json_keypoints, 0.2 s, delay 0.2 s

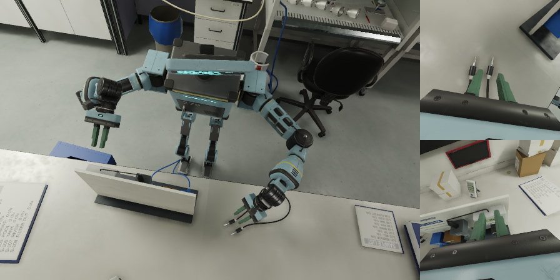R 550 -316 344, 84 -2 -55, -2 -100 -1, 20. L 638 283 60, 35 -49 -80, -81 -58 0, 32. Base. Camera 916 91 1123, -52 -1 -85, -17 98 10
{"right": {"points": [449.4, -314.2, 409.6, 550.4, -296.2, 344.3, 549.5, -335.9, 344.0]}, "left": {"points": [596.4, 342.0, 155.4, 617.5, 268.1, 59.8, 659.4, 298.2, 59.6]}, "base": [0.0, 0.0, 0.000]}

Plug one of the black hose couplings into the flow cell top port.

{"right": {"points": [449.9, -314.2, 409.3, 550.8, -296.2, 343.9, 549.9, -335.9, 343.6]}, "left": {"points": [605.9, 328.6, 118.1, 625.8, 254.2, 22.5, 668.2, 283.5, 22.4]}, "base": [0.1, 0.0, 0.000]}
